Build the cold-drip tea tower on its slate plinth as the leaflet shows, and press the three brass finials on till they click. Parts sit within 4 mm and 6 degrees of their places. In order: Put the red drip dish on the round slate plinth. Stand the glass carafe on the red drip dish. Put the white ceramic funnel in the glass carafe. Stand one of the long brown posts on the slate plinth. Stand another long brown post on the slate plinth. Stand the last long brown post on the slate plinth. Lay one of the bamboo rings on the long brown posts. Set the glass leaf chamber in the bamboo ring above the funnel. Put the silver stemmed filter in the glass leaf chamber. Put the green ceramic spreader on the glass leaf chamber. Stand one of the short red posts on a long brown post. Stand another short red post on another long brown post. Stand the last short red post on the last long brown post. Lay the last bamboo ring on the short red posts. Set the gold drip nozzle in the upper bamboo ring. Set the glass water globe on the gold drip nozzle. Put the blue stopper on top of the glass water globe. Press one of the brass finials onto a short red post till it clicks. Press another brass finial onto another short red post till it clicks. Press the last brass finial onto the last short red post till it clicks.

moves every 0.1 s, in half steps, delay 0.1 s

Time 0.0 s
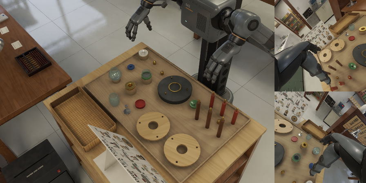C548 R482713537500600500419500441096t517487622i529606624m506607625r482607621e468692630 L562705455500600501581499559096t517513622i529394623m506393625r482393621e645717492

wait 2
R504502500500500496500
R512506497500500492500
R520512497497500488500e500498502
R526516495497500482500e500496506
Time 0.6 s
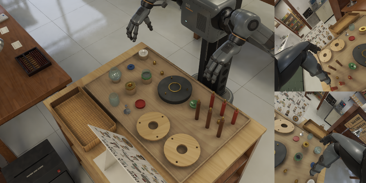C548 R485714537506600500419504441096t517487622i529606623m506607625r482607621e468693630 L562705455500600501581499559096t517513622i529394623m506393625r482393621e645717492

R534518496497500476500e500498506
R542518496497500470500e500500506
R550518494496502464500e498502506
R554516493496506458500e498502506
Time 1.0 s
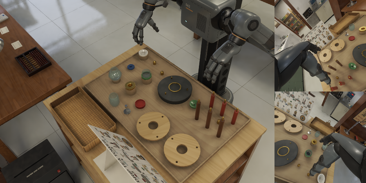C548 R495718536527596497422520441096t517487622i529606623m506607625r482607621e468692631 L562705455500600501581499559096t517513622i529394623m506393625r482393621e645717492

R560516495496510452500e498502508
R564510495497514446500e498502510
R566500493499516440500e498502510
R566490491501522436500e498502510
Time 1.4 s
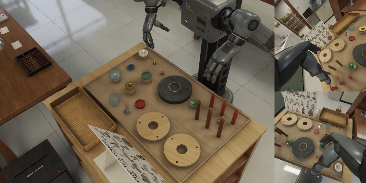C548 R507720534556582493428545447096t517487622i529606623m506607625r482607621e467693632 L562705455500600501581499559096t517513622i529394623m506393625r482393621e645717492

R559482487505528430500e499500512
R551472482506534424500e499500514
R539462476510540419500e499502514
R521454469514546417500e499504514
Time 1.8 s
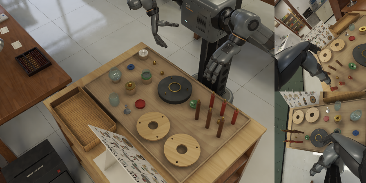C548 R522712530590537475457584466096t517487622i529606623m506607625r482607621e467692635 L562705455500600501581500559096t517513622i529394623m506393625r482393621e645717492

R498450460518552413500e499504514
R476452453524556411500e499504516
R452456448528560409500e499502516
R425466445532564408500e499502518
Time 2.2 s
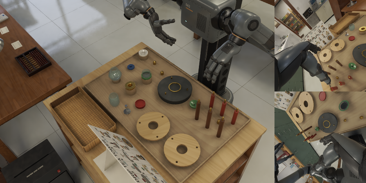C548 R517700518579486440510599491096t517487622i529606623m506607625r482607621e467693638 L562705455500600501581500559096t517513622i529394623m506393625r482393621e645717492

R399482445536568406500e499504518
R380496450536570404500e499506518
R364488454533576402500e501500520
R364458462526578403500e503492520
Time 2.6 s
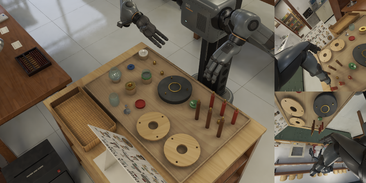C548 R490697505519471406571570493096t517487622i529606623m506607625r482607621e467693642 L562705455500600501581499559096t517513622i529394623m506393625r482393621e645717492

R375432478518578405500e505488520
R390432495514572407500e507484520
R400448511514568405500
R415468524514562407500
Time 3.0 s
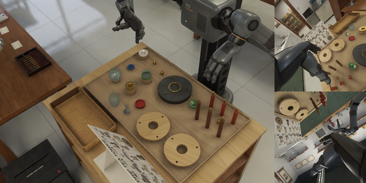C548 R465686503459490409588521458096t517487622i529606623m506607625r482607621e468691644 L563705455500600501581499559096t517513622i529394623m506393625r482393621e645717492

R427484533512558409500
R442496539512554413500
R458508544512550417500
R472522547512548421500
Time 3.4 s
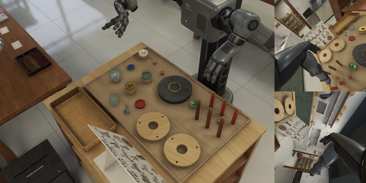C548 R449686511434537435561475425096t517487622i529606623m506607625r482607621e469689648 L562705455500600501581499559096t517513622i529394623m506393625r482393621e645717492

R476548549516548421500
R480574551520548423500
R486590553523546427500
R494590552523542433500
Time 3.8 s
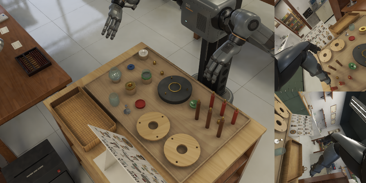C548 R445700523451580465511465407096t517487622i529606623m506607625r482607621e470687650 L562705455500600501581500559096t517513622i529394623m506393625r482393621e645717492

R504580550523538441500
R510568548522534449500
R514556541520528459500
R514544535516524467500
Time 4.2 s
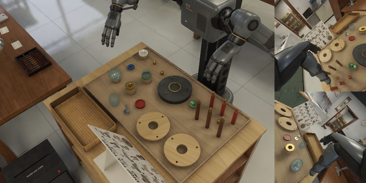C548 R448719535486599491470487405096t517487622i529606623m506607625r482607621e470688652 L562705455500600501581499559096t517513622i529394623m506393625r482393621e645717492

R511532528513518475500
R509522520511512481500
R507512512508508490500
hold
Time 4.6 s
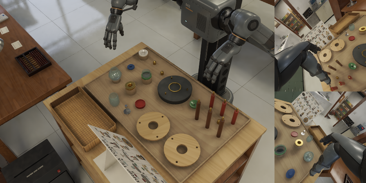C548 R450725540500600500459500409096t517487622i529606623m506607625r482607621e470689653 L562705455500600501581499559096t517513622i529394623m506393625r482393621e645717492

hold
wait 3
L498500500500502500500
L492504500502504500500
L484508503502506500500e492504494
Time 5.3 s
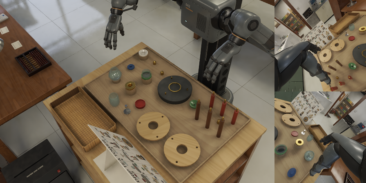C548 R450724540500600500459500409096t517487622i529606623m506607625r482607621e470689652 L562705455500600501581499558096t517513622i529394623m506393625r482393621e644717492

L478512503502510502500e486508491
L472514503504514502500e486506491
L464516506506516502500e486504491
L458518508506520502500e481504489
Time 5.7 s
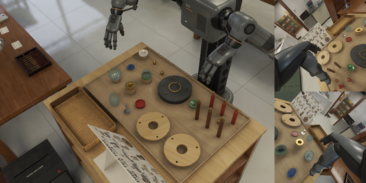C548 R450724540500600500459500409096t517487622i529606623m506607625r482607621e470689652 L558707456500600503585499553096t517513622i529394623m506393625r482393621e642718490

R500502502 L452520510506522502500e471506483
L447522512504524502500e471508485
Re500500500 L441522517504526504500e469502483
Re500504500 L437524521506528504500e465500484
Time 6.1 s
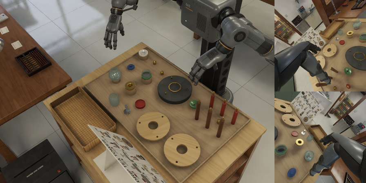C548 R450725540500600500459500409096t517487622i529606623m506607625r482607621e470688653 L546712458500600508593498536096t517513622i529394623m506393625r482393621e635718486

Re500502498 L433522523506530504500e461498482
Re500500502 L431520527504530504500e459496484
Re500500502 L429520531504532504500e459492484
Re500500500 L429518533504532504500e457486486
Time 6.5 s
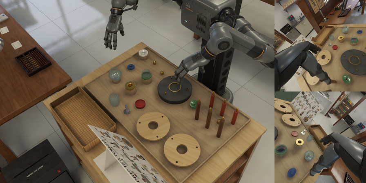C548 R450725540500600500459500409096t517487622i529606623m506607625r482607621e470689653 L531717464500599512599498514096t517513622i529394623m506393625r482393621e626717483

L429516533502530504500e457484488
L432516535500528504500e459478490
L438516537500526504500e462474492
L442514535500526504500e462472494
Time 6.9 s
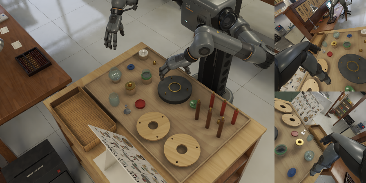C548 R450725540500600500459500409096t517487622i529606623m506607625r482607621e470688653 L517721471501599513600500491096t517513622i529394623m506393625r482393621e616712480

L445512533498524504500e462466496
L451510530496520502500e468464499
L457508526494518502500e472464501
L463506520494516502500e474462503
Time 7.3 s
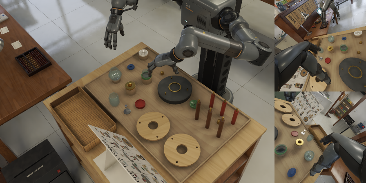C548 R450725540500600500459500409096t517487622i529606623m506607625r482607621e470689653 L505724478502599511597501475096t517513622i529394623m506393625r482393621e609705480

L467506516494514502500e476462505
L472504511494512502500e480464507
L476502507494510502500e482466507
R500498500 L482502503494508502500e486468507
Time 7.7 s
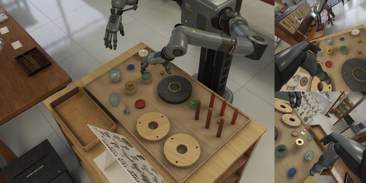C548 R450725540500600500459500409096t517487622i529606623m506607625r482607621e470689653 L498725480502600507594501465096t517513622i529394623m506393625r482393621e604697481

L486502501494506502500e490470508
L488500499494504502500e490472508
L490498498494504500500e492480506
L494498498496504500500e494484504
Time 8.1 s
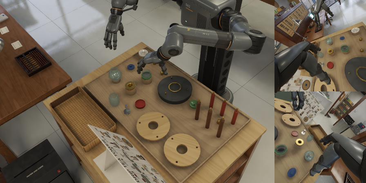C548 R450725540500600500459500409096t517487622i529606623m506607625r482607621e470689653 L495725480501600502592500461096t517513622i529394623m506393625r482393621e602691482

L496498496496502502500e498488504
Le500490504
hold
L500498500
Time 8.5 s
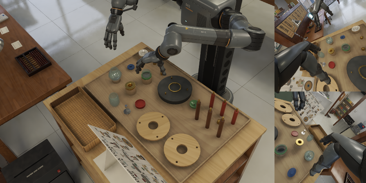C548 R450725540500600500459500409096t517487622i529606623m506607625r482607621e470689653 L494725480500600500591500459096t517513622i529394623m506393625r482393621e601689483

hold
hold
B502500500
B511500500
B520500500
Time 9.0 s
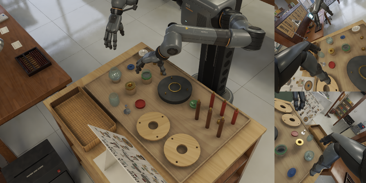C548 R450724540500600500459500409096t517487622i529606623m506607625r482607621e469689652 L494724479500600500591500459096t517513622i529394623m506393625r482393621e600689482

B522500500
B513500500
hold
hold
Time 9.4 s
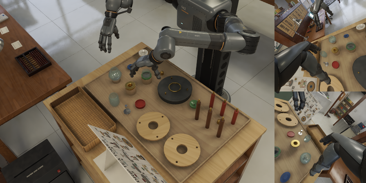C548 R442726535500600501459501409096t517487622i529606623m506607625r482607621e464689648 L486726474500600501591500459096t517513622i529394623m506393625r482393621e595689479

hold
hold
hold
hold
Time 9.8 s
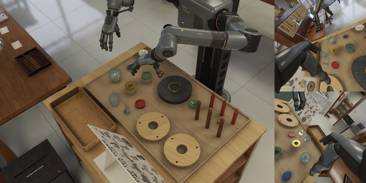C548 R445724536499600500459499409096t517487622i529606623m506607625r482607621e464689648 L489724476499600500591500459096t517513622i529394623m506393625r482393621e595689479

hold
hold
hold
hold
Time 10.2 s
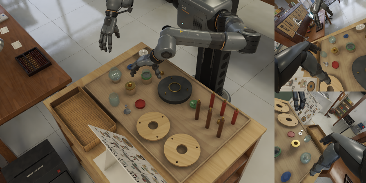C548 R444724536500600500459500409096t517487622i529606623m506607625r482607621e464689648 L488724475500600500591500459096t517513622i529394623m506393625r482393621e595689479

Rr500499500
Rr502482501
Rr504452490
Rr505437462
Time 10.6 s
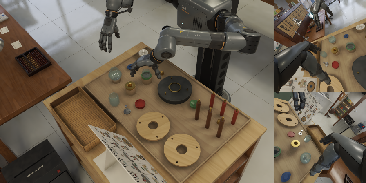C548 R444725536500600500459500409096t517487622i529606623m506607625r482603622e464689648 L488725475500600500591500459096t517513622i529394623m506393625r482393621e595689479

Rr503455450
Rr501481461
Rr500497479
Rr500500492
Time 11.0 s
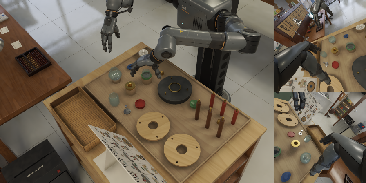C548 R444725536500600500459500409096t517487622i529606623m506607625r487541575e464689648 L488725475500600500591500459096t517513622i529394623m506393625r482393621e595689479

Rr500500495
Rr500500498 Lr500501500
Lr502518501
Lr504547491
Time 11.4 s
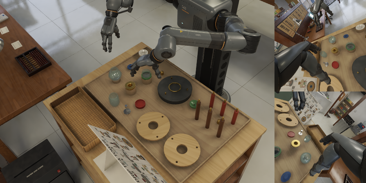C548 R444725536500600500459500409096t517487622i529606623m506607625r487541567e464689648 L488724475500600500591500459096t517513622i529394623m506393625r482393621e595689479

Lr505563462
Lr503547446
hold
hold
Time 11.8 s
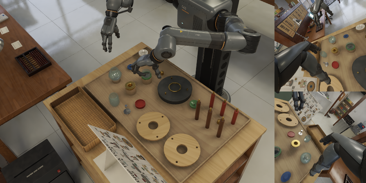C548 R444725536500600500459500409096t517487622i529606623m506607625r487540567e464689648 L488724475500600500591500459096t517513622i529394623m506393625r487460578e595689479

Lr500499494
Lt500498501i500502501m500502500
L500506500t500493502i499507501m500508500
L500514500t500489502i499511501m500512500
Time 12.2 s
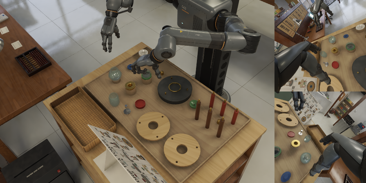C548 R444725536500600500459500409096t517487622i529606623m506607625r487540567e464689648 L488725475500600500591500459096t517512622i529395624m506394625r487459567e595689479

L498536500500502500500t500490501i499512500m500512500
L496558500t500493501i500501500m500500501
L492580500500508500500t500488501i500504501m500504500r500500499
L488594499500512502500t500500499i500502500m500502500r500501500
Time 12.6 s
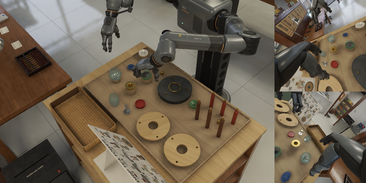C548 R444724536500600500459500409096t517487622i529606623m506607625r487540567e464689648 L488732475500600500591500459079t517501624i528407625m506405625r487459567e595691478

L482598499502514502500t500499499e476530491
L476598501502516500500t500501499i500502499m500504500r500500501e464530494
L466594508500516500500t500485500i500506500m500508499r500500499e454536494
L459590514500514502500t500499500i500501500m500501500r500499500e448538496
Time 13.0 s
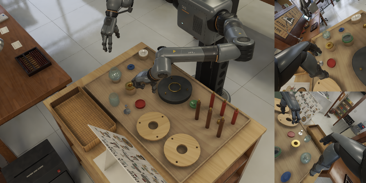C548 R444725536500600500459500409096t517487622i529606623m506607625r487540567e464689648 L483755475500600501585501448072t517497624i528409625m506409625r487460567e587700476

L461586518500514502500m500499500
L471586519500514502500m500498500r500500501
L481572517500510502500
L488550511500506500500
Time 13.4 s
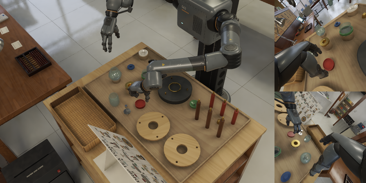C548 R444725536500600500459500409096t517487622i529606623m506607625r487540567e464689648 L476775479499600502579502439069t517496624i527410625m506410624r487459567e578709476

L496526504500504500500
L500508502
hold
hold
